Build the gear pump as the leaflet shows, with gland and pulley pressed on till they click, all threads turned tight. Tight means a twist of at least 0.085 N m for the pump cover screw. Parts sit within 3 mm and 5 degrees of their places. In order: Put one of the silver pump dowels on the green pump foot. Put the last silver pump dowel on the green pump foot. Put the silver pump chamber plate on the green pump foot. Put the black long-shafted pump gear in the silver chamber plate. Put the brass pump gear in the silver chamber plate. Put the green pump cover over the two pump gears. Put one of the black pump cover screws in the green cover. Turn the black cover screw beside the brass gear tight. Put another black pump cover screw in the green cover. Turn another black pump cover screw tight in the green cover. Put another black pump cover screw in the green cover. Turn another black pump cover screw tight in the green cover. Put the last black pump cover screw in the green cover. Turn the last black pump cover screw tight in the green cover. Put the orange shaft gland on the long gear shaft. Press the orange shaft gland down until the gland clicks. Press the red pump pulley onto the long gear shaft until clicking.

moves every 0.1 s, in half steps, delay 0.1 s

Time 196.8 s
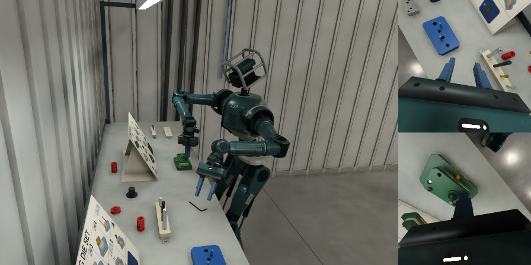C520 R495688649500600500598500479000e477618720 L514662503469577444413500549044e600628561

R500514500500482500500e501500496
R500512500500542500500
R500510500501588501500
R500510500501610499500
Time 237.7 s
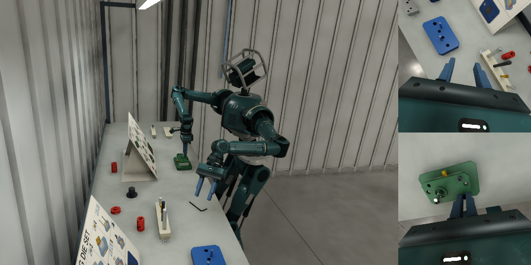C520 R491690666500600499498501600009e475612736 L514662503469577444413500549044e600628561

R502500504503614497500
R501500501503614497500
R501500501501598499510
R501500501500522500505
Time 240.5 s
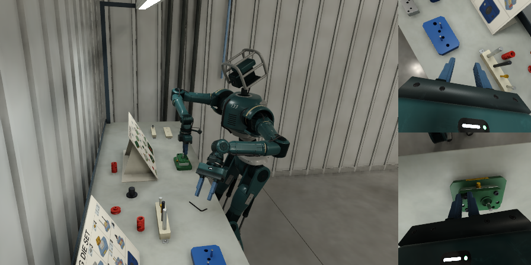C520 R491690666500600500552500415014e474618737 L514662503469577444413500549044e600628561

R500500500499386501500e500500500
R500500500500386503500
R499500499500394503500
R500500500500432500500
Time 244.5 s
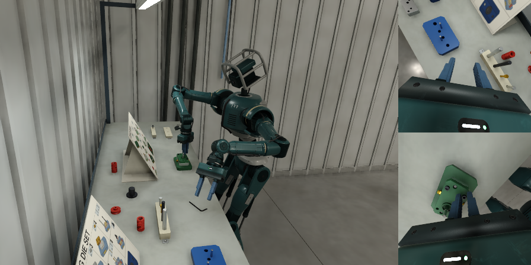C520 R491690666500600500537500593014e475612736 L514662503469577444413500549044e600628561

R500500500500388500500
R500500500500386500500
R500500500499386501500
R500500500499388501500
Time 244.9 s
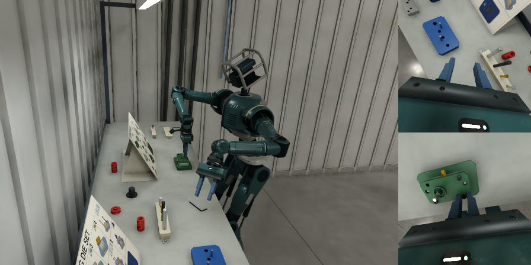C520 R491690666500600500458500591014e474614736 L514662503469577444413500549044e600628561

R500500500499388501500e500502500
R500500500500386500500
R500500500500386500500
R500500500499386501500
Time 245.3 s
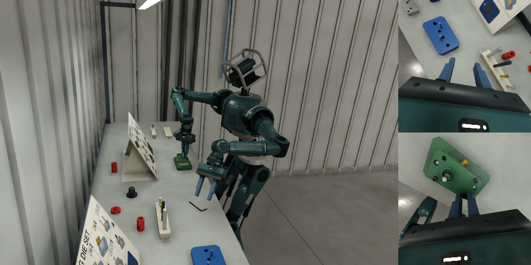C520 R491690666500600500405500532014e474615736 L514662503469577444413500549044e600628561

R500500500499388501500
R500500500499388501500
R500500500500386500500e500500500
R500500500500386500500
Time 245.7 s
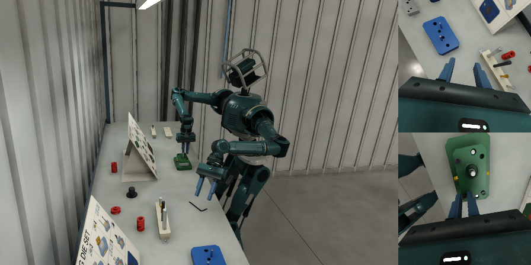C520 R491690666500600500412500453014e474616737 L514662503469577444413500549044e600628561

R500500500499388501500
R500500500499388501500
R500500500500386500500
R500500500500386500500
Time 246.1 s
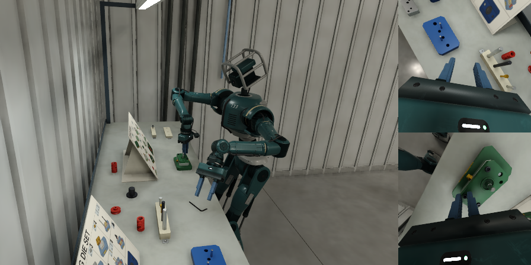C520 R491690666500600500473500404014e474617737 L514662503469577444413500549044e600628561

R500500500499386501500e501498496
R500500500499388501500
R500500500499388501500
R500500500500386500500
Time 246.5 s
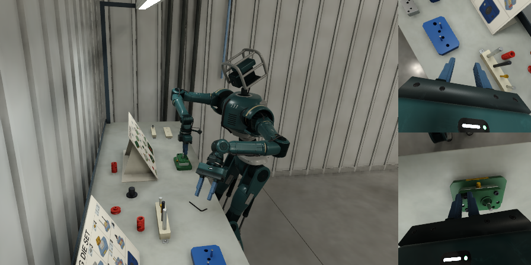C520 R491690666500600500552500415014e474617737 L514662503469577444413500549044e600628561

R500500500500386500500
R500500500499388501500
R500500500499396501500
R500500500501432501500
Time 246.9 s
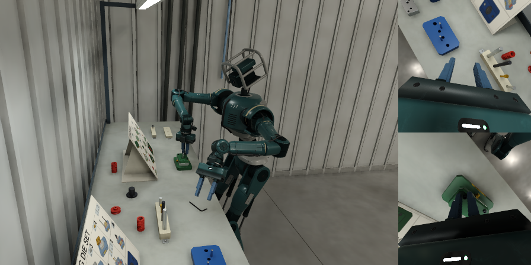C520 R491690666500600499598500479014e474618738 L514662503469577444413500549044e600628561

R499500499501472501500
hold
R500500500
R500500500500508500486
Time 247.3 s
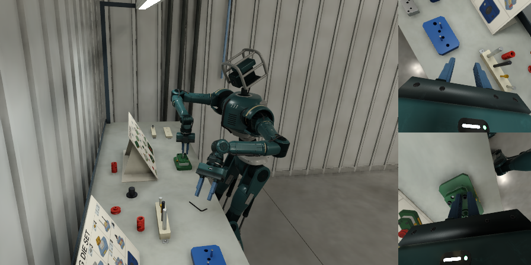C520 R491690666500600500600500500014e474618737 L514662503469577444413500549044e600628561

R500500500500546500500e501492499
R500500500500588500500
R500500500500610500500
R500500500500614500500
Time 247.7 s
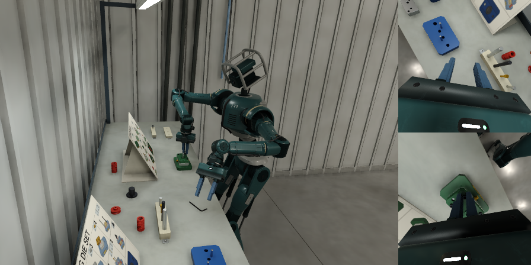C520 R491690666500600500591500460009e474618737 L514662503469577444413500549044e600628561

R499500501500612500500e500494500
R499500501500612497500
R499500501500612497500
R499500501501614499500
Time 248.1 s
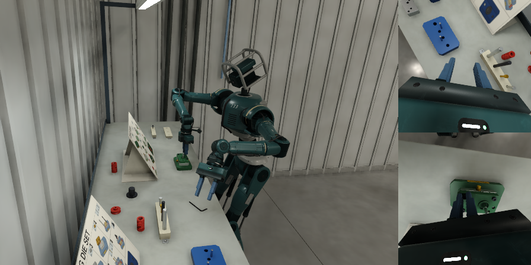C520 R491690666500600500534500406009e474617737 L514662503469577444413500549044e600628561

R499500501503614500500e501488499
R497500503503614500500
R497500503501614501500
R497500503500612500500
